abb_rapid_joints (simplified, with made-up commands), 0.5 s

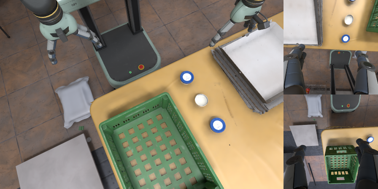R joints 11 114 77 0 -114 -101, 495 -259 372, 0 0 -100, 0 100 0, 126, tips 0 -75 146, 12 74 147, -12 74 147. L joints 8 102 185 0 -102 82, 636 248 299, 0 0 -100, 0 -100 0, 126, tips 0 75 145, 12 -74 147, -12 -74 147. Torso joints 644. Camera 892 -188 857, -33 10 -94, 44 90 -6
T_ROB_R: MoveAbsJ [11.3,114.1,76.8,0.0,-114.1,-101.3], v10, fine, tool0;
T_ROB_R: g_MoveTo 126.1;
T_ROB_R: Set_thumb [0.0,-74.9,145.6];
T_ROB_R: Set_index [11.5,73.6,146.7];
T_ROB_R: Set_middle [-11.5,73.6,146.7];
T_ROB_L: MoveAbsJ [7.6,102.3,185.3,0.0,-102.3,82.4], v10, fine, tool0;
T_ROB_L: g_MoveTo 126.1;
T_ROB_L: Set_thumb [0.0,75.2,145.4];
T_ROB_L: Set_index [11.5,-74.1,146.5];
T_ROB_L: Set_middle [-11.5,-74.1,146.5];
Set_torso [644.1];

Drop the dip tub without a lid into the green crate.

Set_torso [591.8];
